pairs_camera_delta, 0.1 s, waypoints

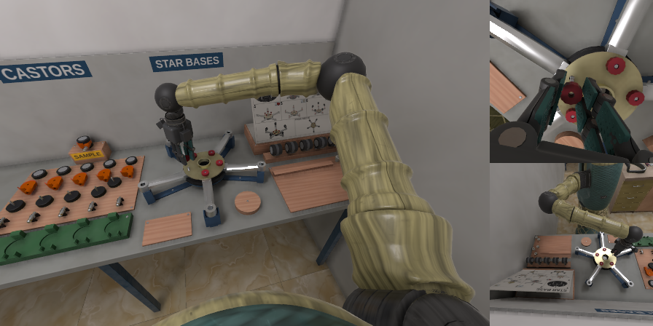R -227 -25 754, 0 75 66, 64 -51 58, 26. Base. Head -24 42. Camera 623, 0 -75 -66

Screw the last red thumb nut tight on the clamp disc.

position x=-1 y=+4 z=+4 rotation rx=+0.0 ry=+0.1 rz=+0.1 grip=-9 | base forward=+0 left=+0 turn_left=+0.0 | head pan=+0.1 tilt=+0.0
